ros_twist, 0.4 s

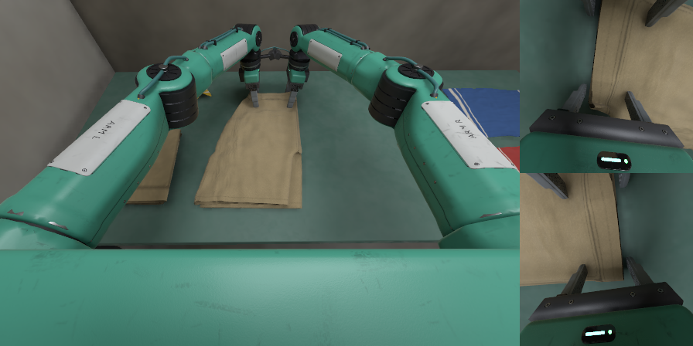R 793 -113 817, -6 12 -99, 100 2 -6, 76. L 793 14 819, -5 -12 -99, -100 1 5, 74. Base. Head 0 58. Camera 122 0 1346, 53 0 -85, 0 -100 0

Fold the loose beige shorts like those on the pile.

right_twist: {linear: {x: 0.001, y: -0.002, z: -0.005}, angular: {x: 0.00, y: 0.00, z: 0.00}}
right_gripper: {position: 0.076}
left_twist: {linear: {x: -0.001, y: 0.001, z: -0.006}, angular: {x: 0.00, y: 0.01, z: 0.00}}
left_gripper: {position: 0.074}
cmd_vel: {linear: {x: 0.000, y: 0.000}, angular: {z: 0.000}}
head: {pan: 0.00, tilt: 0.00}
